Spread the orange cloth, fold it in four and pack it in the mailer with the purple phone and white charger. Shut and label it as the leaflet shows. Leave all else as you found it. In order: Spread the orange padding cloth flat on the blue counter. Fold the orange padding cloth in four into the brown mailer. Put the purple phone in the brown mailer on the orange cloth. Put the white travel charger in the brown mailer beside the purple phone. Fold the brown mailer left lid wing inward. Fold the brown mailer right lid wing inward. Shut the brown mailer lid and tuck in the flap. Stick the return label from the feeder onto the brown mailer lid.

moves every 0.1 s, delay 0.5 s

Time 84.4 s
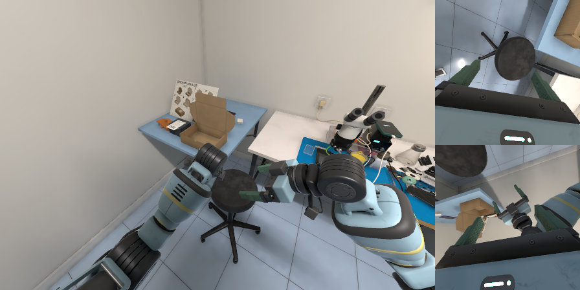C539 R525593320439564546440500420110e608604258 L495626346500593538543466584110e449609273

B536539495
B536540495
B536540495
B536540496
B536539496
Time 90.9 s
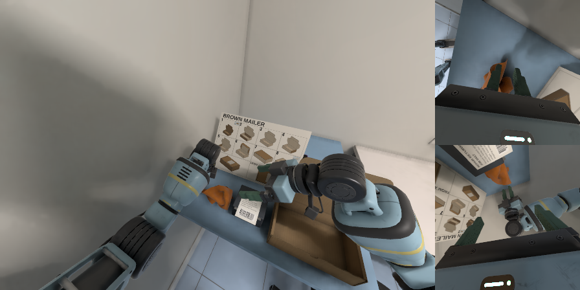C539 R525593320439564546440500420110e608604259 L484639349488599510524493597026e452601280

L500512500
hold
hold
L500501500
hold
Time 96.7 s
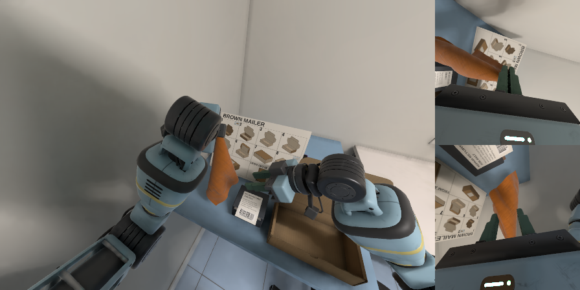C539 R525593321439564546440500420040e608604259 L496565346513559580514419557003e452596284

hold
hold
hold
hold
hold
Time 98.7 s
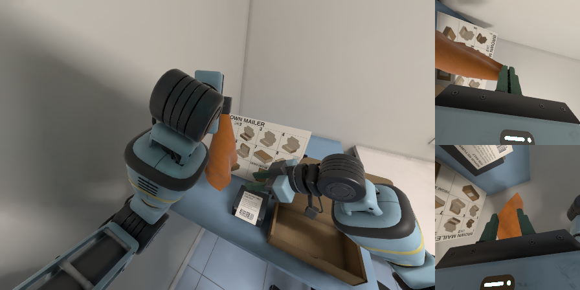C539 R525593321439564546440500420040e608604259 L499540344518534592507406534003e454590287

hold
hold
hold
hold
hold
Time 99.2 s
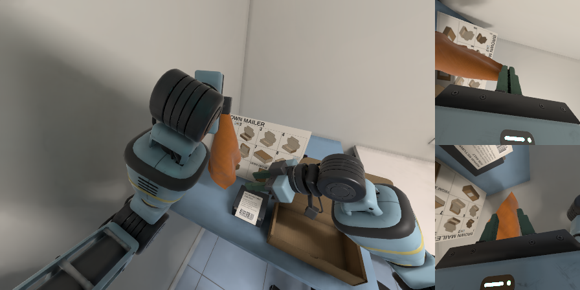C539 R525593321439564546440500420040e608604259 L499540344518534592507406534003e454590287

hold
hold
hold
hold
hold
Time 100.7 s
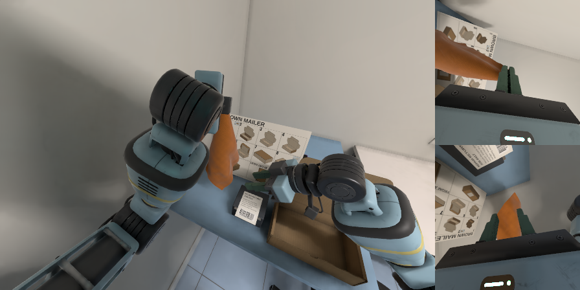C539 R525593321439564546440500420040e608604259 L499540344518534592507406534003e454590287

hold
hold
hold
R505499498502499503490 L506500497500510500500
R510497497504497507500 L512500493500519500500
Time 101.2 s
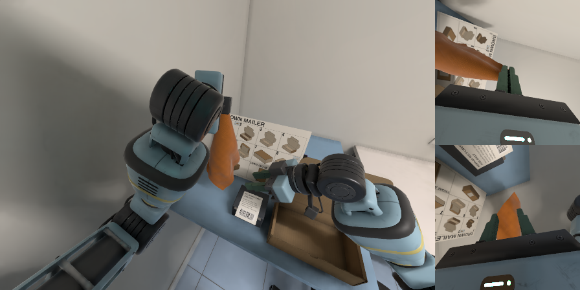C539 R525593321439564546440500420040e608604259 L499540344518534592507406534003e454590287

R513497497505497508500 L514500490500523499500
R512496497505497508500 L514500490500523500500
R511497497505496508500 L513500490500523500500
R512497497505496508500 L513500490500524500500
R512497497504497508500 L513500490500524500500
R512497497504497507500 L513500489500523500500e499501500
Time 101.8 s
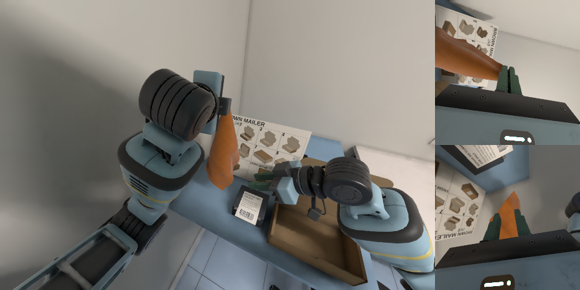C539 R527592320435560546442500419030e611605254 L501540343530535589512406532003e453591287

R512497497505497507500 L513501489499523500500e501500500
R512496497505497508500 L513501488499523500500e501498501
R512496497505496508500 L512500488500523500500e500496503
R512497496505496508500 L511500488500523500500e499494504
R512497496505497508500 L510500488500523500500e490491507
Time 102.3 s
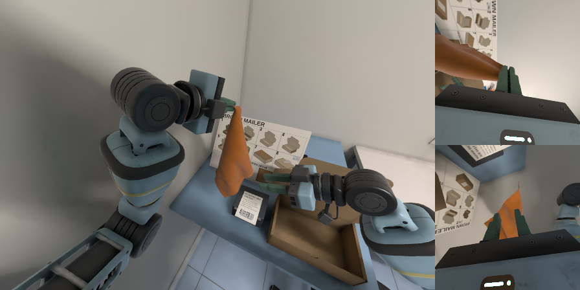C539 R534591318424545546447499415030e617605241 L509540337565534567524406524003e449593286

R512496497504497508500 L510500487500523500500e489489508
R512497497504496508500 L509500487499523500500
R512496496505496508500 L509500487499523500500
R513497496505497507500 L509500487500523500500
R512497496505497507500 L507500488500522500500e498485508
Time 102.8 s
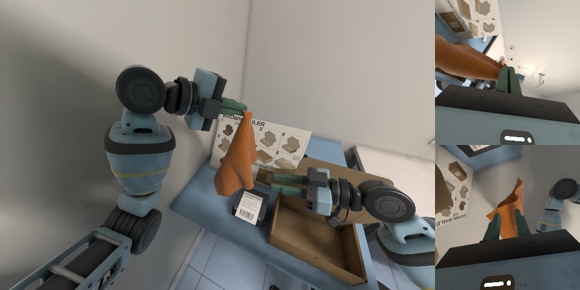C539 R540589316416531545453500412030e620606231 L515540331586534537531406513003e450592287

R507498498 L504500493500513500500e494489507
L501501498500504500500e496496503
L500500500
hold
hold
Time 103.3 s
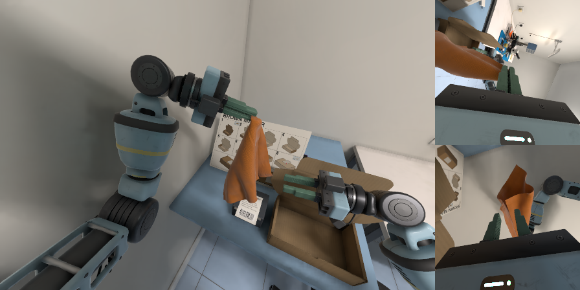C539 R547587314410513540459502409030e617611224 L520540324594534493534406498003e448586291

hold
hold
hold
hold
hold
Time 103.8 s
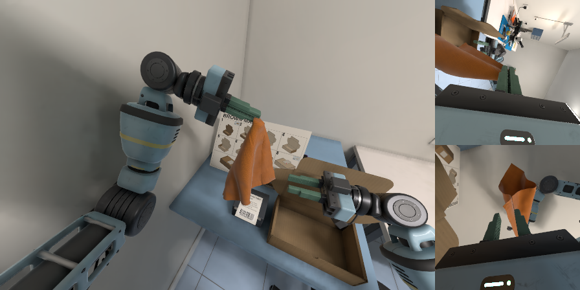C539 R549586313408509539461503408030e615612223 L522540322592534482533406493003e447583293

hold
hold
hold
hold
hold
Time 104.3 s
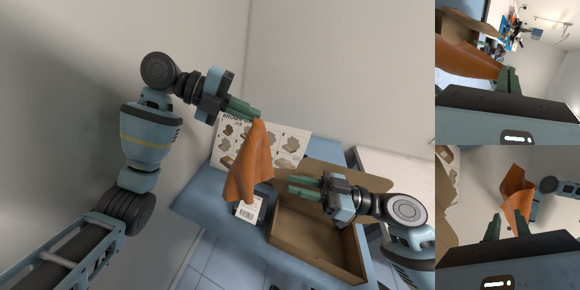C539 R549586313408509539461502408030e615612223 L521540322592534482533406493003e447583292

hold
hold
hold
hold
hold
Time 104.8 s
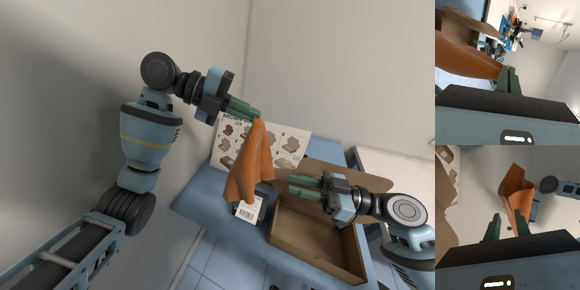C539 R549586313408509539461502408030e615612223 L521540322592534482533406493003e447583292

hold
hold
hold
hold
hold
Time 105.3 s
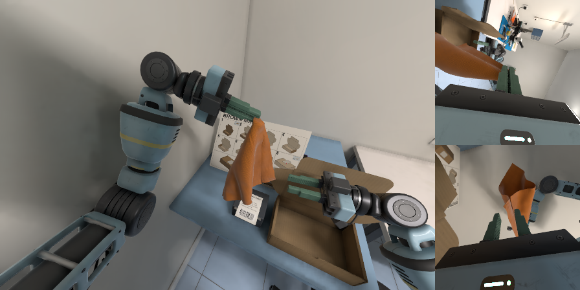C539 R549586313408509539461502408030e615612223 L521540322592534482533406493003e447583292

hold
hold
hold
hold
hold
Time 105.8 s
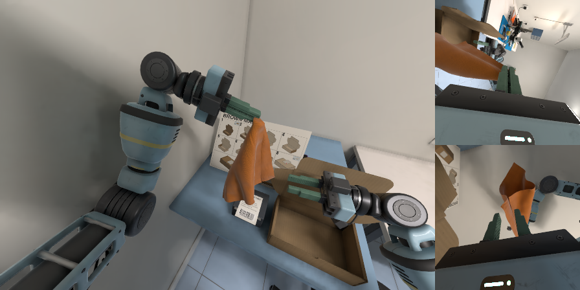C539 R549586313408509539461502408030e615612223 L522540322592534482533406493003e447583292

hold
hold
hold
hold
hold
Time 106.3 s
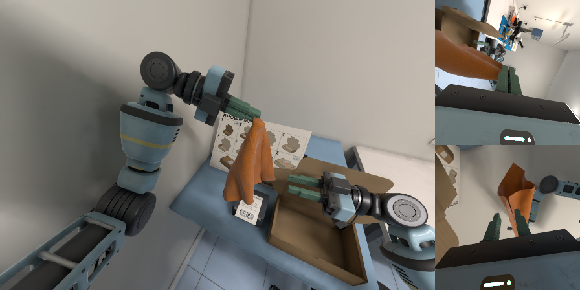C539 R549586313408509539461502408030e615612223 L522540322592534482533406493003e447583292

hold
hold
hold
hold
hold
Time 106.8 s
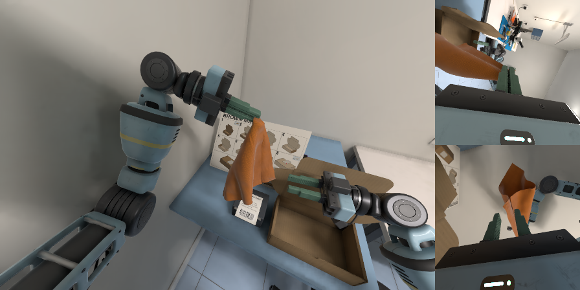C539 R549586313408509539461502408030e615612223 L522540322592534482533406493003e447583292

hold
hold
hold
hold
hold
R488501505502500500500
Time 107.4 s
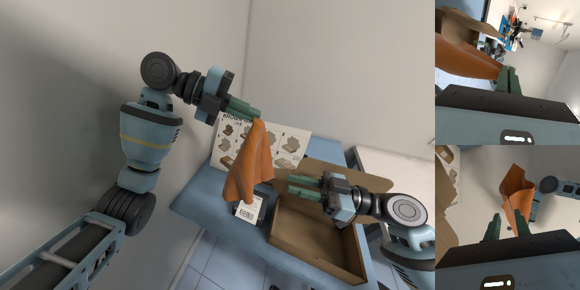C539 R549586313408509539461502408030e615612223 L522540322592534482533406493003e447583292

R476502511504499499500
R472502513
R476502511
R485501506
hold
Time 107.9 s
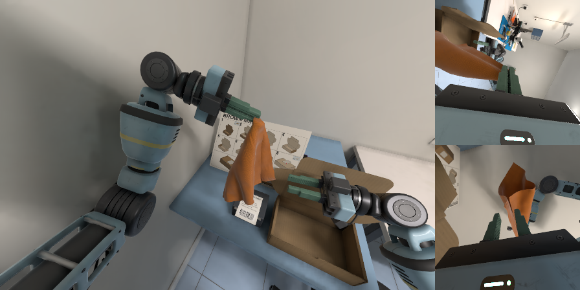C539 R549586313408509539461502408030e615612223 L522540322592534482533406493003e447583292

hold
R501501500500500500470
hold
R500500500
hold
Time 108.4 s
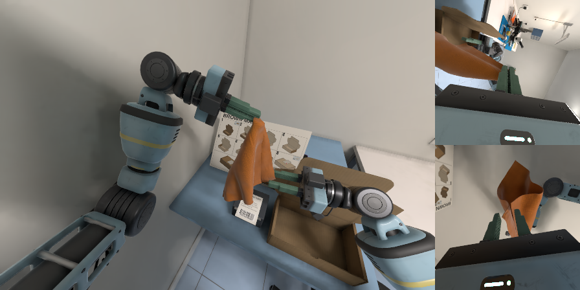C539 R537587319408508539462506408030e610615231 L522540322592534482533406493003e447583292

hold
hold
hold
hold
hold
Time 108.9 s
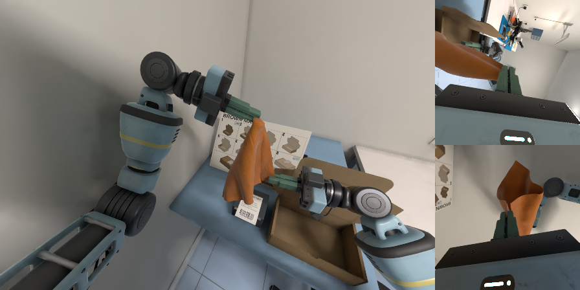C539 R537587319408508539462506408002e610615231 L522540322592534482533406493003e447583292

hold
hold
hold
hold
hold
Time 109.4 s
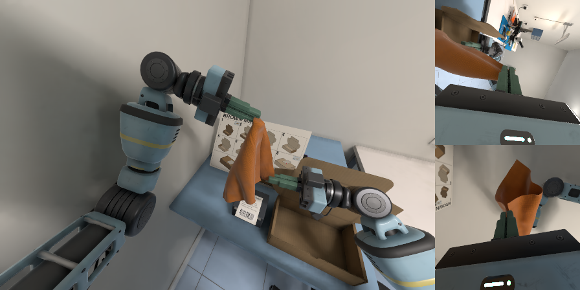C539 R537587319408508539462506408002e610615231 L522540322592534482533406493003e447583292

hold
R497501505501500493500 L504518510499495491500
R494502510502501486500 L508534519499489482500
R493502512502501484500 L505532521499485480500
R494501511502501484500 L501521519499483483500
R494501510502501484500 L496517519499480493500
R494501510503500484500 L490516522499476502500e497518483
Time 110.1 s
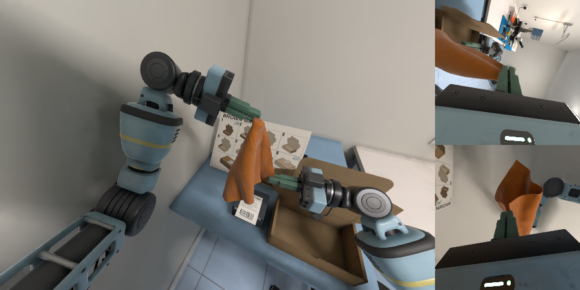C539 R537587319408509539462507408002e610615231 L522541322593532483532405493003e447583293

R494501512503500484500 L484513524499474506500e495511489
R494501513502501484500 L479511525498475507500e494508493
R494501513502501484500 L475507526498475507500e494504497
R494501513503501484500 L474504526499474507500e497502498
R494501514503501484500 L475502524499474507500e501501499
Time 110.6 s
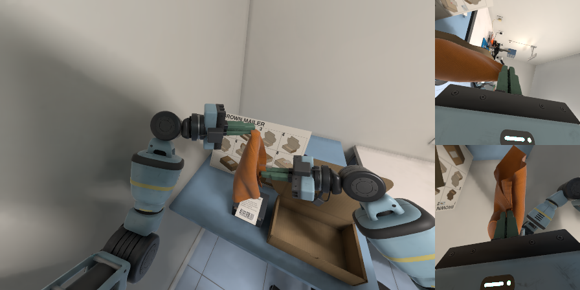C539 R533588325415534541464521409002e615607243 L522555334599509514509400502003e448605278

R495501515502500484500 L475503522499474507500e504500500
R495501515502500484500 L474502521499475506500e506498501
R496501515502501484500 L473502521498475506500e507496503
R496501515503501484500 L473504522498474507500e508495504
R497501516503501485500 L474506523499474507500e509494504
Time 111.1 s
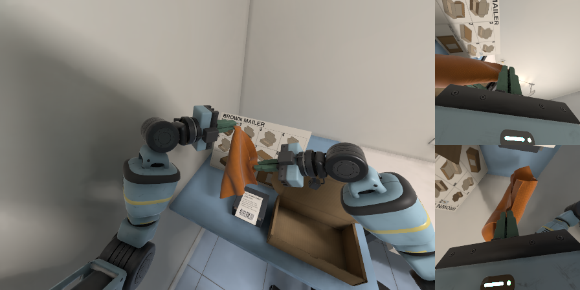C539 R530589332430555544472536411002e613600258 L510559347579521558518402511003e445609274

R497501517503504487500 L475507522499474507500e510494503
R498501517503507488500 L477510521498475507500e511493504
R499501517504509490500 L480513521496480508500
R499502518504510491500 L483515521493485509500
R500502519504512492500 L485519520490488510500
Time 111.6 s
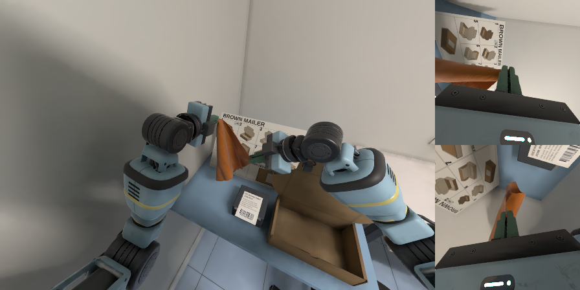C539 R528589341450572548483546413002e607592272 L496561359541531586522406524003e448607275

R501503520505513492500 L487522521489491510500
R501503521505513493500 L488526523489492511500
R501504523505514493500 L489530525488492511500
R501504524505514493500 L489531526488492510500
R501504523504513493500 L490529525489492509500
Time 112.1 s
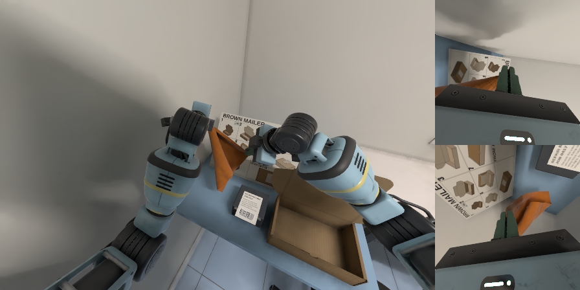C539 R527590351472576558480555419002e598587282 L485568370502543590524412541003e453602278

R502502514503508496500 L493518516493495506500
L496507506
hold
hold
hold
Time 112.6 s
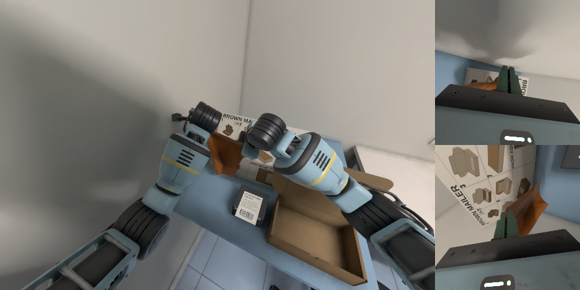C539 R527591363498572569469565431002e588584288 L480584383480560578532429563003e455593285

hold
hold
hold
hold
hold
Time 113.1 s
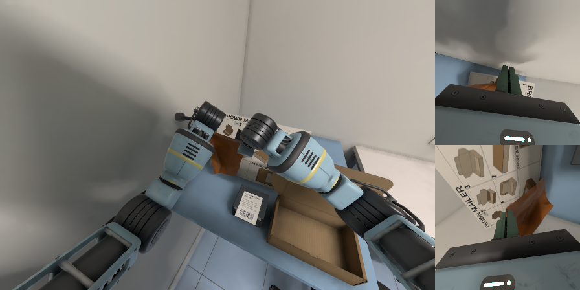C539 R527591365503571570468567433002e584583290 L480587385476562575533433566003e456589287

hold
hold
hold
hold
hold
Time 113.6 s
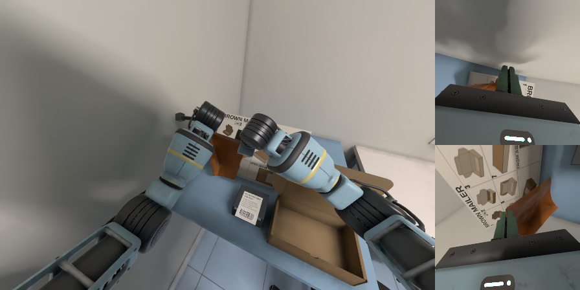C539 R527591365503571570468567433002e584583289 L480587385476562575533433566003e456589287

hold
hold
hold
hold
hold
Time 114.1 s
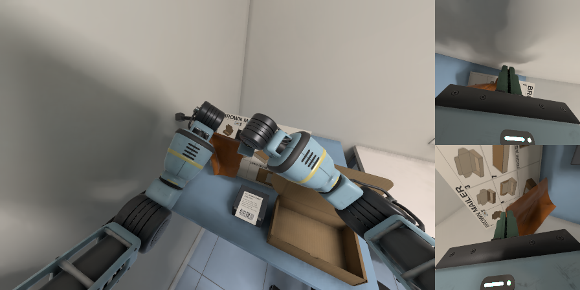C539 R527591365503571570468567433002e584583289 L480587385476562575533433566003e456589287

hold
hold
hold
hold
hold
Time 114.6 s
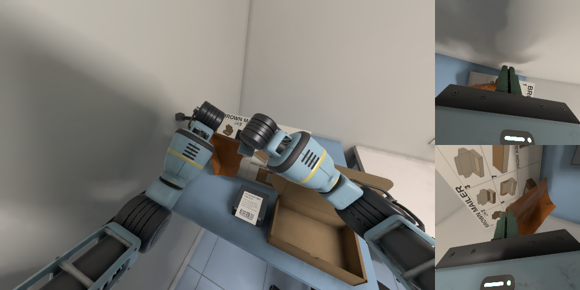C539 R527591365503571570468567433002e584583289 L480587385476562575533433566003e456589287

hold
R499489497499507499500 L502507491501505496500
R497478495498514498500 L507513480503510492500
R493472493498516498500 L508516474504513491500
R493472493499516498500 L511515473503514490500
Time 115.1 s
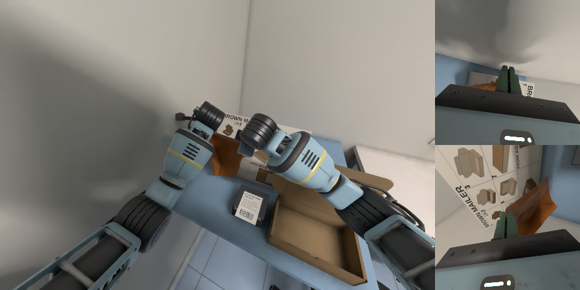C539 R527591365503571570468567433002e584583289 L480587385476562575533433566003e456589287

R494473494499516498500 L512515474503513490500
R493474494498515499500e476472512 L512514474503513490500
R492474494498514499500e490449513 L511514474503513490500
R493475494499514498500e497433512 L510512475503513490500
R495474494499515498500e493431507 L510512475503513491500
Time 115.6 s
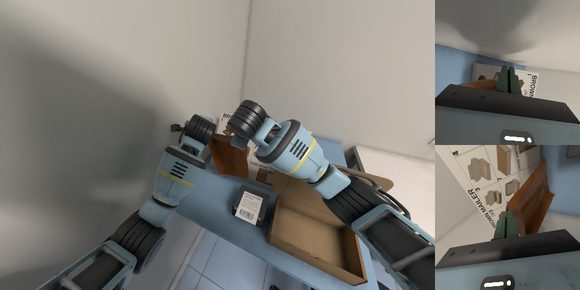C539 R525582363518572567457567439002e577578294 L483592377494560580534426558003e453600281

R495476493498515499500e484440502 L510514474503512491512
R496481496499511499500e487460498 L507508483503508493500
R498492498e495484498 L503504493501504497500
hold
L501500501500500500515
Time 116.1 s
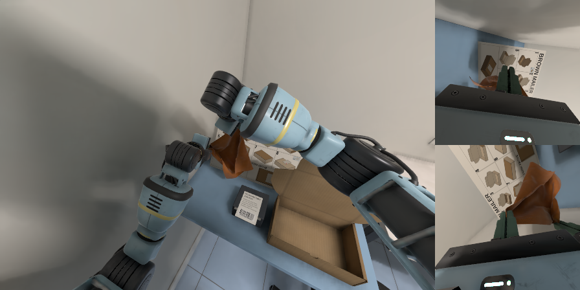C539 R521568360538573557444567452002e568556300 L488598363524554581532417546003e446614267

hold
hold
hold
L500500499500500500505
L494495492e500503497
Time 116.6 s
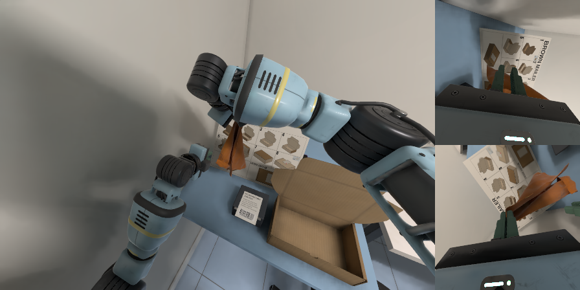C539 R520562358545573551439567458002e563539300 L490602357536549579529413540021e441620259

L487488482e496505494
L483484476e492504493
L483483475e491503493
L489489484
L496497494
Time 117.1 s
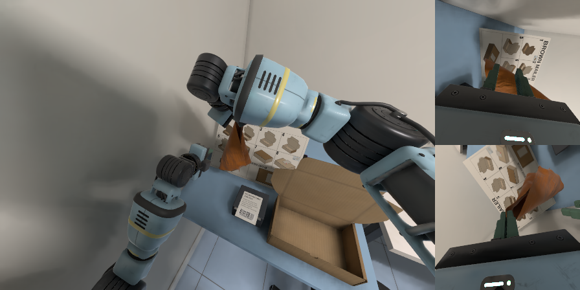C539 R520562359545573551439567458002e563539300 L490601356536549579529413540035e441620259

hold
L500500500
hold
hold
hold
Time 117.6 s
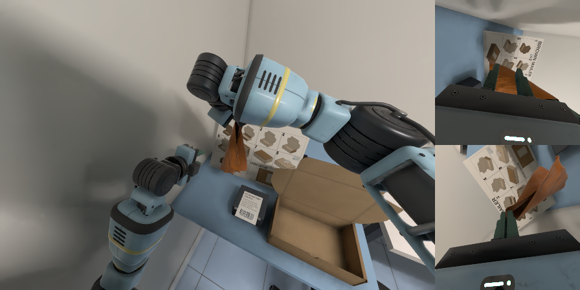C539 R520561358545573551439567458002e563539300 L483594346536548580529413540035e438622255

hold
hold
hold
hold
hold
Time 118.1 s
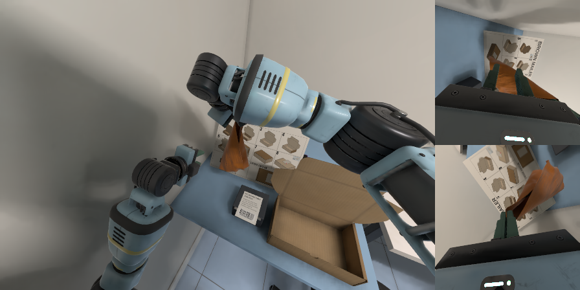C539 R520561358545573551439567458002e563539300 L483594346536549580529413540035e438623255

hold
hold
hold
hold
hold
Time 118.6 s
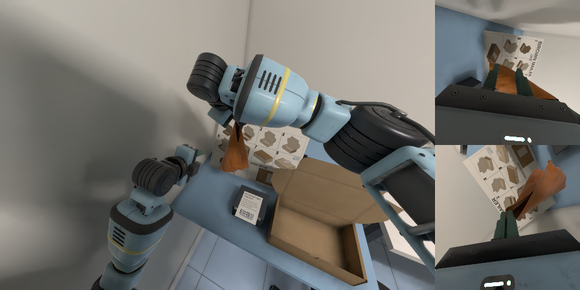C539 R520561358545573551439567458002e563539300 L483594346536549580529413540035e438623255

hold
hold
hold
hold
hold
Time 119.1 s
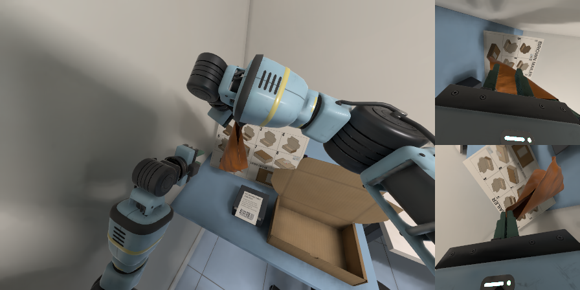C539 R520561358545573551439567458002e563539300 L483594346536549580529413540035e438623255

hold
hold
hold
hold
hold
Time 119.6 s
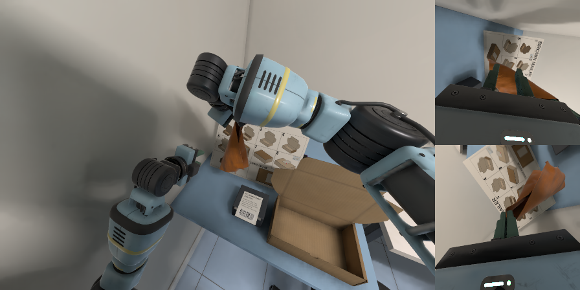C539 R520561358545573551439567458002e563539300 L483594346536549580529413540035e438623255

hold
hold
hold
hold
hold
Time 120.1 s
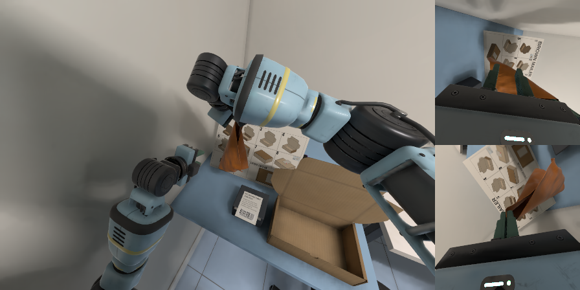C539 R520561358545573551439567458002e563539300 L483594346536549580529413540035e438623255

hold
hold
hold
hold
hold
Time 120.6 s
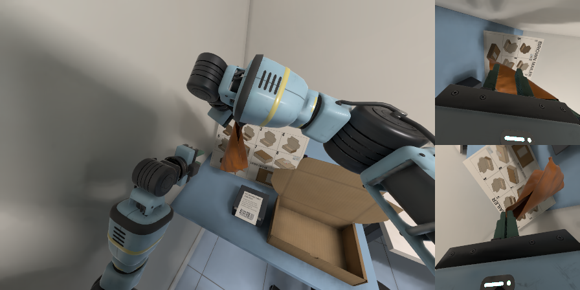C539 R520561358545573551439567458002e563539300 L483594346536549580529413540035e438623255

hold
hold
hold
hold
hold
hold
